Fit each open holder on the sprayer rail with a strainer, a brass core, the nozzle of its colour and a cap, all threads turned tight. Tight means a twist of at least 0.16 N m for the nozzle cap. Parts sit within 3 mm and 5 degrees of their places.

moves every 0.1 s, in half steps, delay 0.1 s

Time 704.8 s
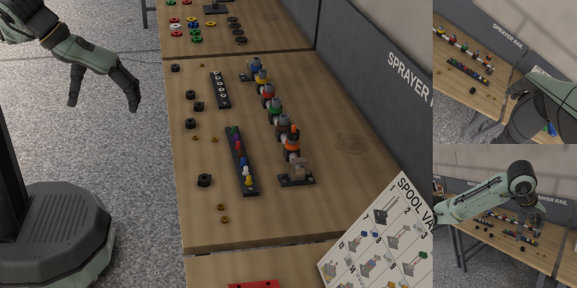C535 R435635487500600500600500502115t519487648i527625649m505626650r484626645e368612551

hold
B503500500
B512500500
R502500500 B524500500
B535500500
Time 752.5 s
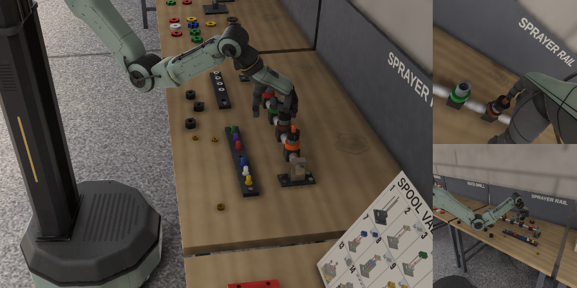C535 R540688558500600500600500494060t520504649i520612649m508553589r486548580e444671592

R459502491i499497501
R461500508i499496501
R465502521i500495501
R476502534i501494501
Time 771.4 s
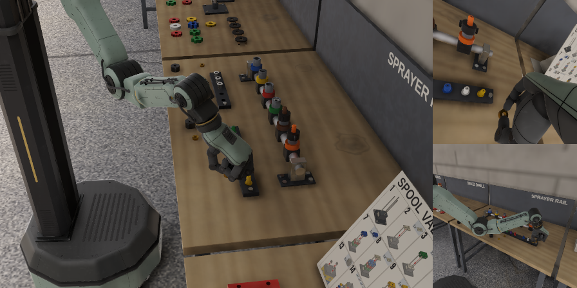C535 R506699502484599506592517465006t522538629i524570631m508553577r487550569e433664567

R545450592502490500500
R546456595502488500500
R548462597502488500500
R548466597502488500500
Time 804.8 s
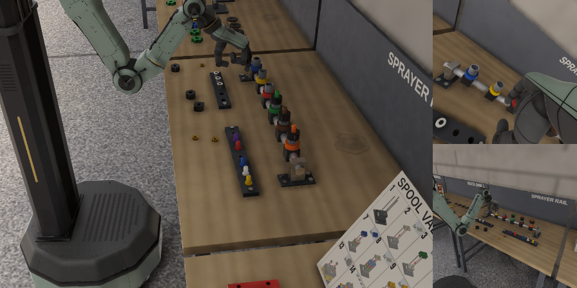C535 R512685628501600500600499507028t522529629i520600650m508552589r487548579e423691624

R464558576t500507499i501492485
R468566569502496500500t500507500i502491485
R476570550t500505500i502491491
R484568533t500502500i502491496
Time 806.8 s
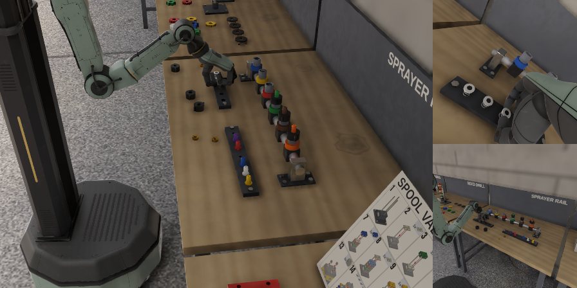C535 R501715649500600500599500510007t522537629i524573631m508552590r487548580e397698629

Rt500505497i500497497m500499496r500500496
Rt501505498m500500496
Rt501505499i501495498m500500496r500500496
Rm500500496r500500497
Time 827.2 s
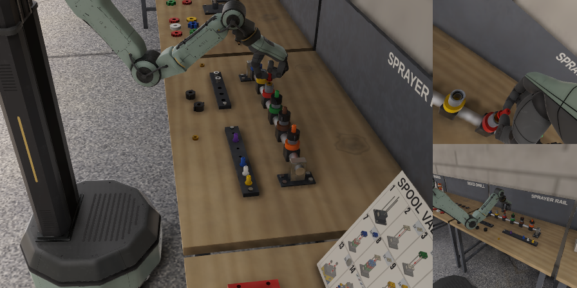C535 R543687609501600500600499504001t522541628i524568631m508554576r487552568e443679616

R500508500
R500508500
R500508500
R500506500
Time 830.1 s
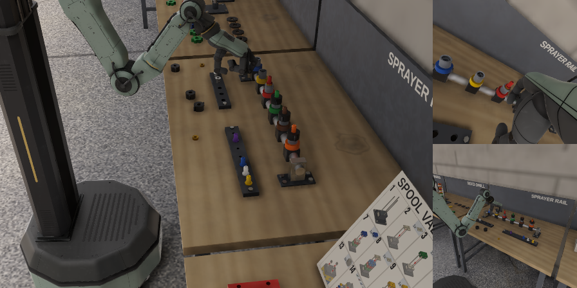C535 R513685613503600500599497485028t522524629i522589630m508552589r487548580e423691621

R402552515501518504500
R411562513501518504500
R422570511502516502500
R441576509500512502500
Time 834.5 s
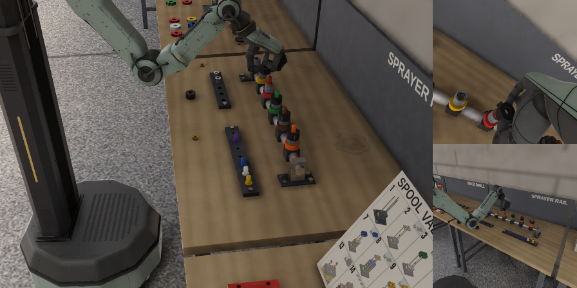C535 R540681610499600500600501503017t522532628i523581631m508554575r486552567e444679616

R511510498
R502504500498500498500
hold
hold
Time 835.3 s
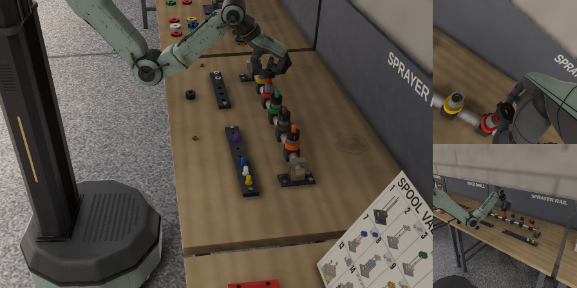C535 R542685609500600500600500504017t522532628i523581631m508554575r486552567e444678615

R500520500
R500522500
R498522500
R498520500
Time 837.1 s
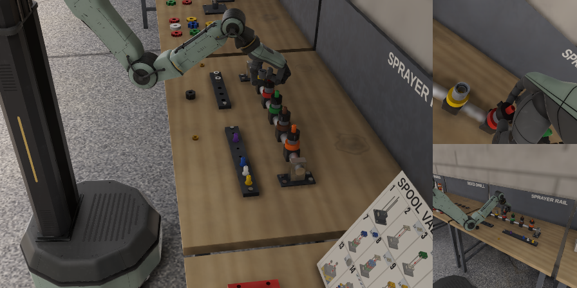C535 R542693609500600500600500506019t522530628i523583631m508554575r486552567e440681616

R497490497t498490505i498510504m500498508r500499506
R491484494t496490510i497509509m500498509r501499506
R487482493t496491514i498507513m500499509r501499507
R488484491t499491514i499505514m500500506r500499506
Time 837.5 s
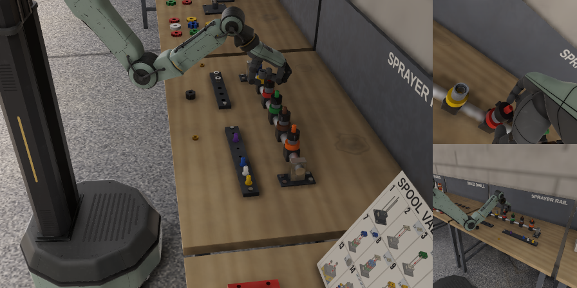C535 R541691609500600500600500505034t521520634i521593635m508552583r486551572e440681616

R488486491t503490510i500509510r500498505
R486488491t503491505i500511506m500501502r500499503
R482492490
R478498487t500496500m500500501
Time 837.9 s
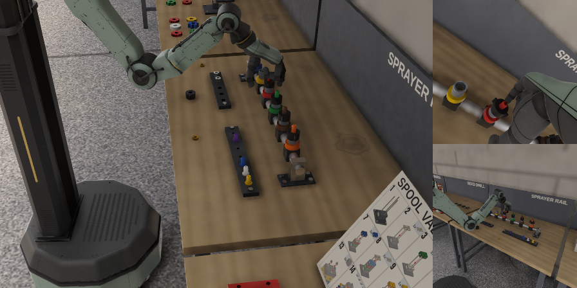C535 R538688607501600500600499505052t521507648i520604650m508552589r486549579e440681615

R474498488i500501500
R471498491t498498500
R475500494
R477500495t499500500
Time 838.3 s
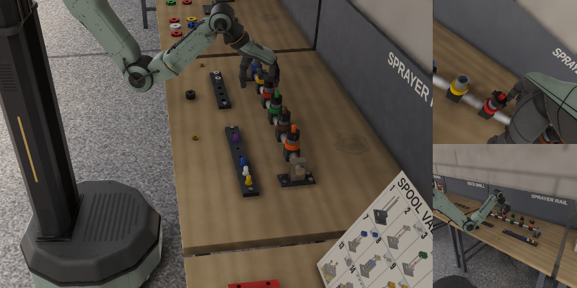C535 R533688604501600500600499505058t520504649i519608650m508552590r487549579e437683614

R473500500
R470500505
R469500518
R473500531i502497500
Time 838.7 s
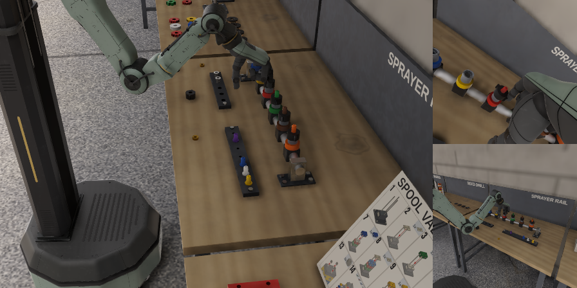C535 R527688604501600500600499504059t520504649i518611650m508552590r487549579e433686614

R485502540i503497500
R498502545
R513502542
R525502534i501503500
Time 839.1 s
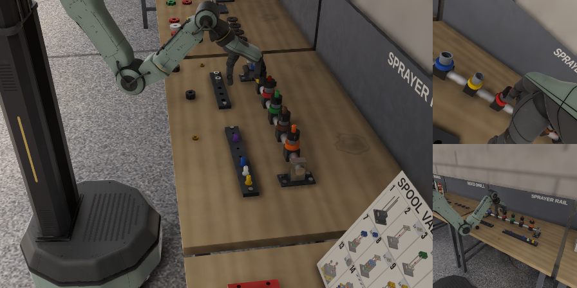C535 R523688611501600500600499504056t520504649i519605650m508552590r487549579e430687617

R536500523i501504500
R541500509i500505500
R539502490i500505500
R534500475
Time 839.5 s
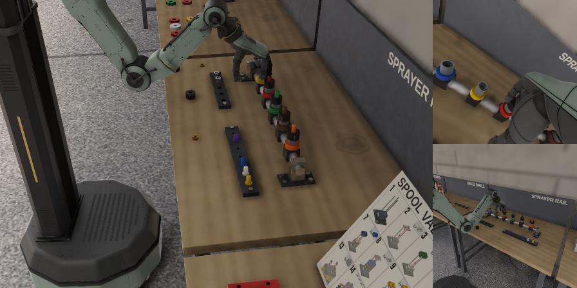C535 R529688616500600500600500505056t520504649i521605650m508552590r487549579e434685619

R521500464i499504500
R507500459
R493500459i498502499
R482500463500502500500i498500499
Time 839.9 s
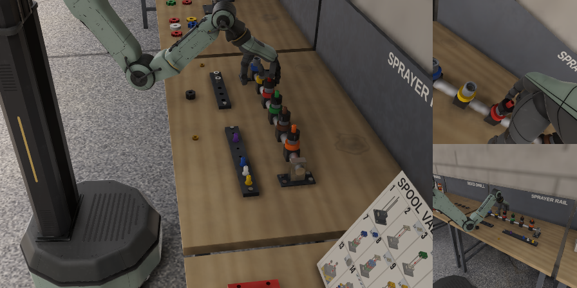C535 R535688609500600500600500505059t520504649i521611650m508552590r487549579e438683616

R469500474i498498500
R460502487i498497500
R460500503i499495501
R463500518i500494501
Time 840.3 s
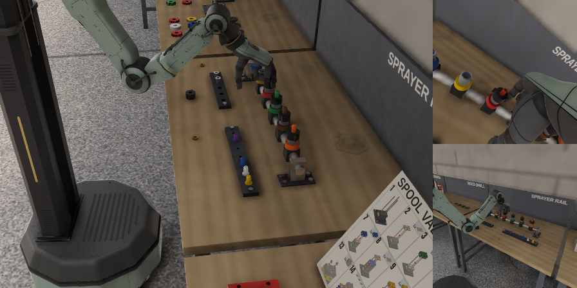C535 R529688603500600500600500504061t519504649i519614649m508552590r487549579e434685614

R474500533i501494501
R486502542i502495500
R502502544i503498500
R515502540
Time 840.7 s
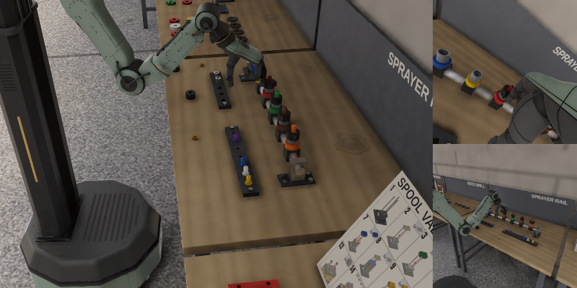C535 R523688609500600500600500504057t519504649i518606650m508552590r487549579e429688617

R527502533i502503500
R536500521
R540500503i501505500
R540500487i501506500
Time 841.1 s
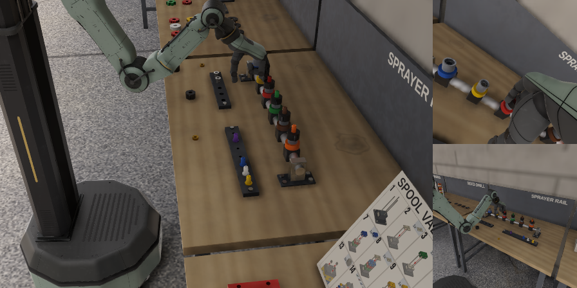C535 R527689615500600500600500504056t520504649i520604650m508552590r487549579e433686619

R531500472i500506500
R519500463i499505500
R505500458i498503500
R493500459
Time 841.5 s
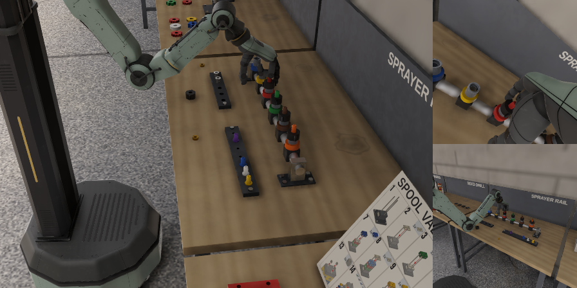C535 R534689612499600500600501505058t520504649i522609650m508552590r487549579e437683617

R483500467i497500499
R476502478i498498499
R476502488i498497500
R478500497i499496500
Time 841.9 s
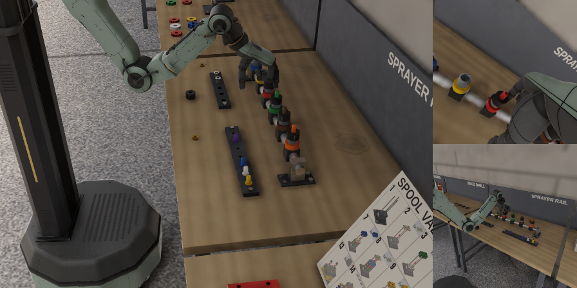C535 R532689604500600500600500505060t519504649i519613649m508552590r487549579e436684614

R479500503i499494501
R480500506i500492501
R482500506i501488502
R484498507i502485502
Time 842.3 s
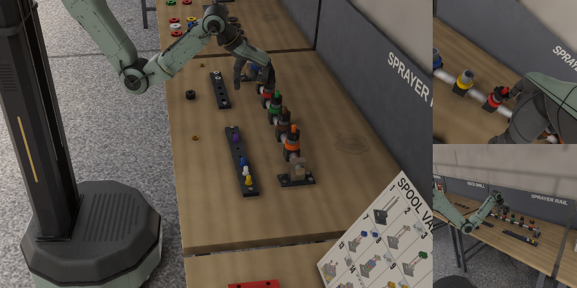C535 R529689604500600500600500504063t519504649i517618648m508552590r487549579e433685614

Ri503482503
R490500506i504479503
Ri504477503
Ri505475503
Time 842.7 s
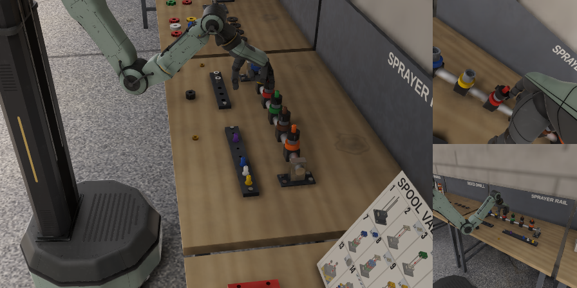C535 R527689604500600500600500503064t519504649i517620648m508552590r487549579e432686615

Ri505473503
Ri505472502
Ri505471502
R488500508i505471501
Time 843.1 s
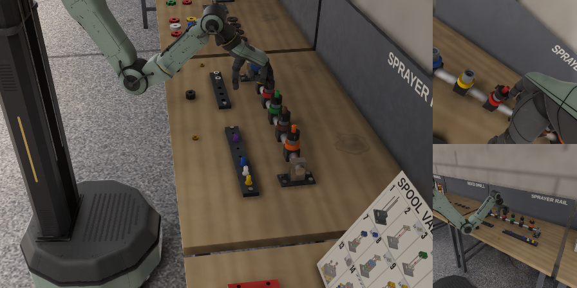C535 R527689604500600500600500503062t519504649i517616649m508552590r487549579e432686615

Ri505471501
R488500508i505470501
Ri506469501
R490500506i506468500
R500500500i506468500
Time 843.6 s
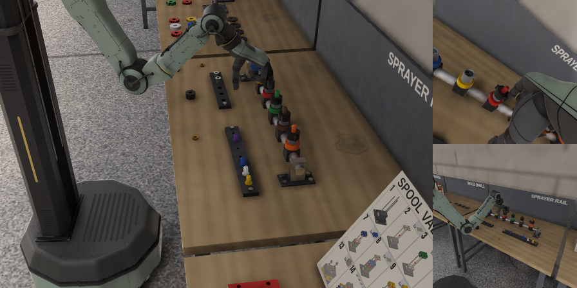C535 R528689604501600500600499502061t519504649i518614649m508552590r487549579e432686615

R505498495i505468500
R508496492i504470499
R506490491
R499476494i501478498
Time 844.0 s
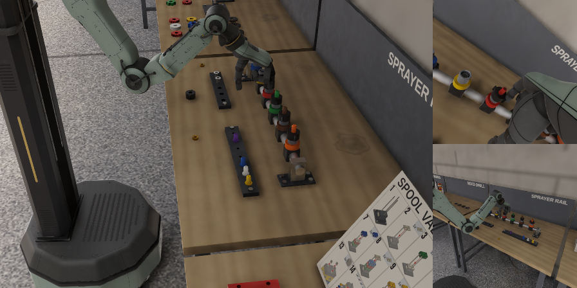C535 R530689603500600500600500503055t519504649i523603651m508552590r487549579e435684613

R494462501t500503500i498493499
R491450512t500506500i497512500
R488454526500498500500t500508498i496518501
R478466550500496500500t500510492i498512500
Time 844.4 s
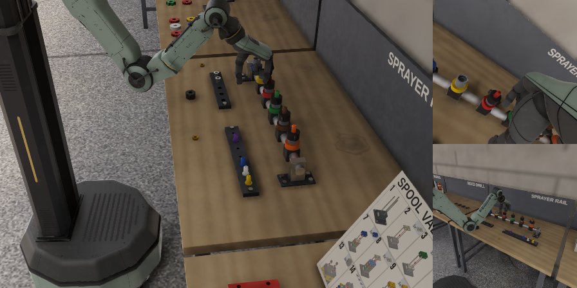C535 R530681603500600500600500504047t519506649i522592650m508552590r487549579e438682612

R465480574500494500500t501511484
R455496588500494500500t502510482
R452508594500494502500t502509488
R454518592502494502500t502509495
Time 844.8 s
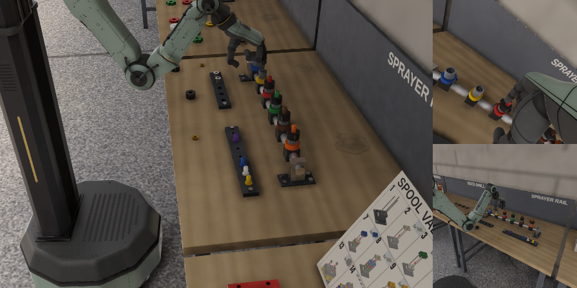C535 R524676614501600500600499507040t520519637i520604650m508552590r487549579e436684619

R455526588502494502500t501506499
R456534586502494500500t500505499
R456540584502494500500t500502499i500499500
R459546581500494500500t500502499i500494500m500500499r500500499
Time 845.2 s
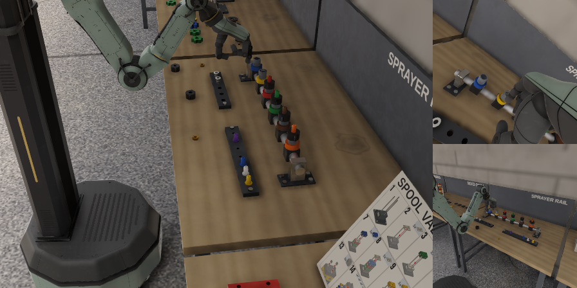C535 R512682637500600500599500512030t522529629i520604650m508552590r487549579e426690627

R462554577500496500500t500492501i500498500m500501500r500500501
R466564570502496500500t500495500i500496494m500500501
R470572559502496500500t500500501i501494488m500500501r500500501
R478574542502496500500t500507500i502491484
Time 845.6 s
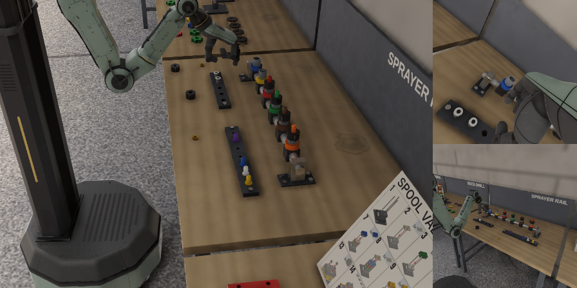C535 R503694654500600500599500515032t522525629i520600649m508553590r487549580e412695632

R486566526t500507500i502491486
R493550513i502491492
R497530503500500500500i501491497
R500512500i501494500
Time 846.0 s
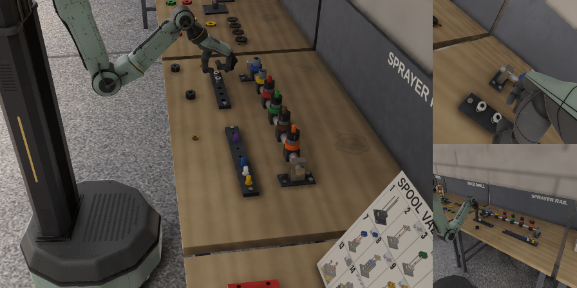C535 R500707660500600500599500517020t522531629i522589632m508553590r487549580e401697631

Ri500496500
R500500500t500499500i500499500
Rt500499499i500496499m500500498r500500499
R500502500t500499500i500499500m500500499
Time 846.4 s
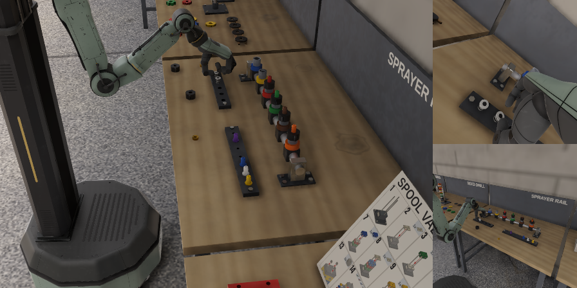C535 R500710660500600500599500517015t522533629i523581631m508553590r487549580e400697631

R500510500
R500520500t500502500i500498500m500500501
R500524500t500505500i501495500r500500501
R500522500
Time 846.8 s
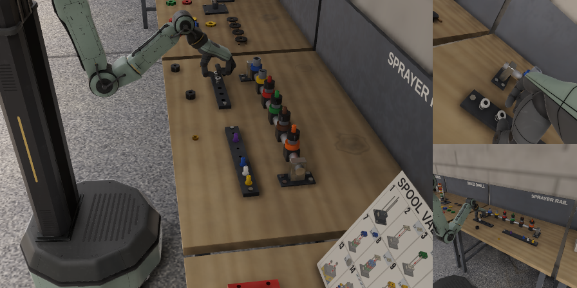C535 R500712660500600500599500517015t522532629i523579631m508552589r487549579e399698631

R500516500t500504500i501495500
R500510500i500495500
R500504500i500495500
Rt500498499i500499499r500500499
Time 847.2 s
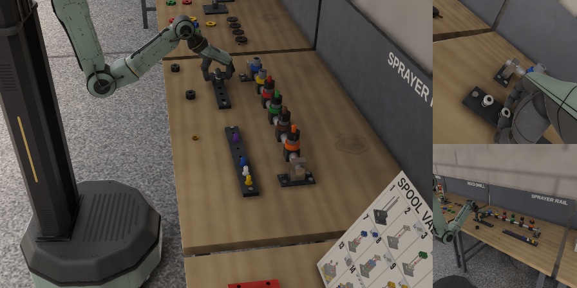C535 R500715660500600500599500517008t522537629i524574631m508552590r487549580e397698630

Rt501501498i501498498m500500497r500500497
Rt501504497i501496497m500499496r500500496
Rt501505498
Rt500505499i500495499m500500496r500500497
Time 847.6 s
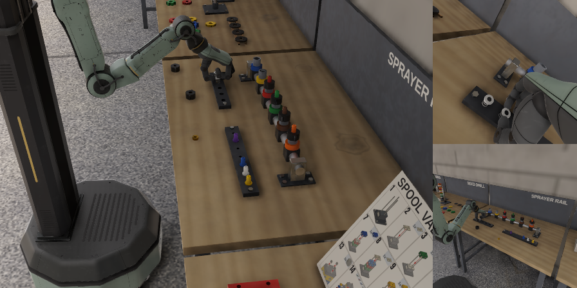C535 R500716660500600500599500517008t523536628i524572630m508553588r487549578e397698630

Rm500500496r500500497
Rm500500496r500500497
R500496500t500505499i501494498m500500496r500500497
R500488500m500500496r500501497
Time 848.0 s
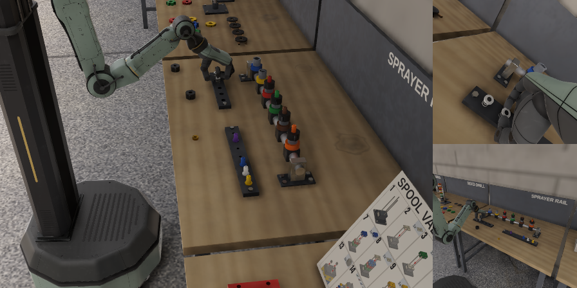C535 R500716660500600500599500517006t523537628i524572630m508552583r487549574e397698630

R500474500
R502454498m500501497r500501497
R510438492
R527428481m500501498r500501497
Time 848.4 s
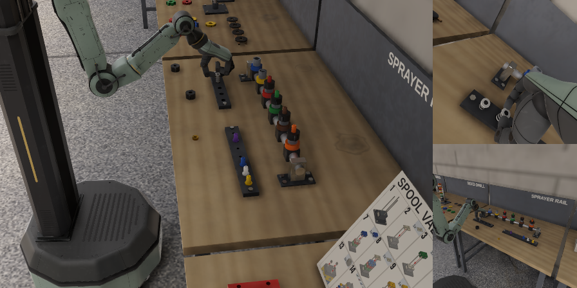C535 R500710660500600500599500517006t522537629i524571631m508552578r487550571e400697631

R544426471500502500500
R558432460500504500500
R566444453500504502500
R571456450500504502500
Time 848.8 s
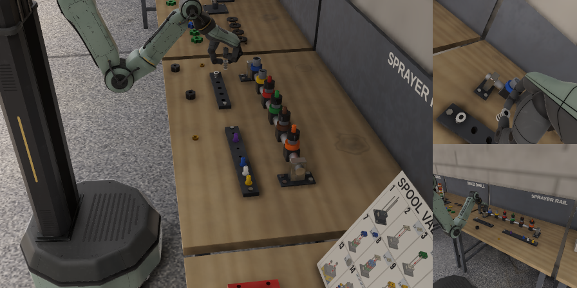C535 R509694654501600500599499515006t522537629i524571631m508553576r487551568e416693633

R576464447500504500500
R578472446
R577478448498504498500
R568488452
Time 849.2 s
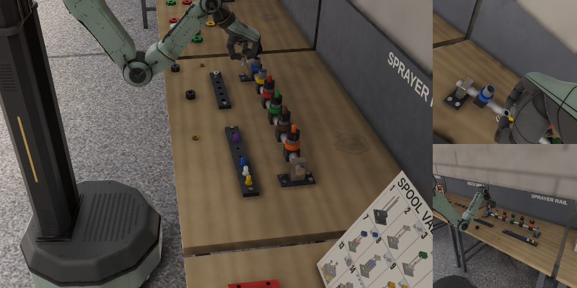C535 R525686643499600501599501513006t522537629i524571630m508553576r487551568e433686630

R556496461500504498500
R537502473
R520504486
R507504495
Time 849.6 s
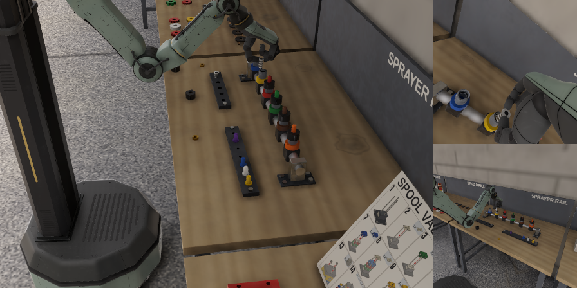C535 R538685635499600501599501511006t522537629i524571630m508553576r487551568e442681626

hold
hold
hold
R500506500503500495500
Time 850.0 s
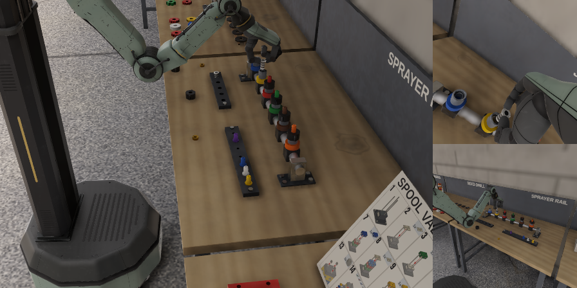C535 R539685634500600501599500511006t522537629i524571630m508553576r487551568e442681626

R502510502506500491500
R500512502506500493500
R500512500
R500516500
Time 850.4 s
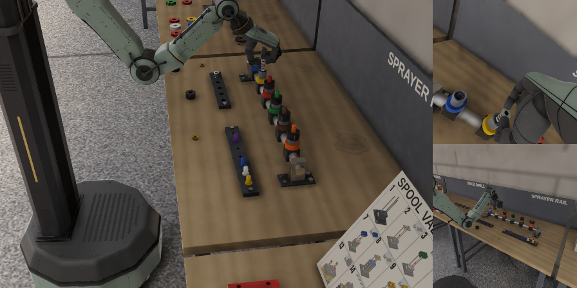C535 R539687635504600504599495511006t522537629i524571630m508553576r487551568e439683626

R500518500
R500516500
R500514500
R500512500
